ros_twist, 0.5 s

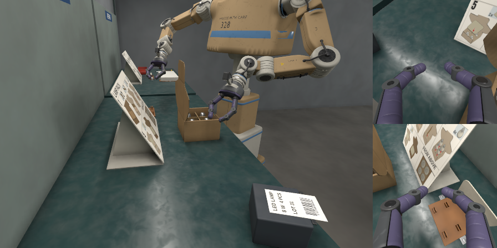R 422 -265 213, 68 46 -56, 56 -83 0, 22, tips 0 -20 146, 0 19 146. L 499 249 156, 75 6 -66, 8 -100 0, 30, tips 0 24 146, 0 -23 146. Base. Camera 1053 700 422, -62 -68 -39, -75 67 2

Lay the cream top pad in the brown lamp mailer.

right_twist: {linear: {x: 0.026, y: -0.074, z: -0.010}, angular: {x: -0.08, y: 0.09, z: 0.23}}
right_gripper: {position: 0.022}
right_thumb: {thumb_x: 0.000, thumb_y: 0.000, thumb_z: 0.000}
right_index: {index_x: 0.000, index_y: 0.000, index_z: 0.000}
left_twist: {linear: {x: 0.001, y: 0.000, z: 0.000}, angular: {x: 0.00, y: 0.00, z: 0.00}}
left_gripper: {position: 0.030}
left_thumb: {thumb_x: 0.000, thumb_y: 0.000, thumb_z: 0.000}
left_index: {index_x: 0.000, index_y: 0.000, index_z: 0.000}
cmd_vel: {linear: {x: 0.000, y: 0.001}, angular: {z: -0.001}}
